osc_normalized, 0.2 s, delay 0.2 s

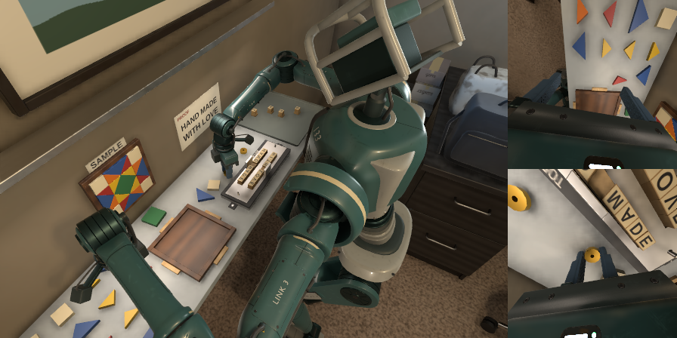R 429 12 16, 1 0 -100, -85 53 0, 27. L 335 484 164, 1 0 -100, 99 -16 1, 110. Base. Camera -19 585 802, 35 -59 -73, -87 -50 -1

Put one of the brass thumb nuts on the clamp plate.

[0.000, 0.000, 0.058, 0.000, 0.000, 0.000, 0.75, 0.000, 0.000, 0.000, 0.000, 0.000, 0.000, -1.00, 0.000, 0.000, 0.000]
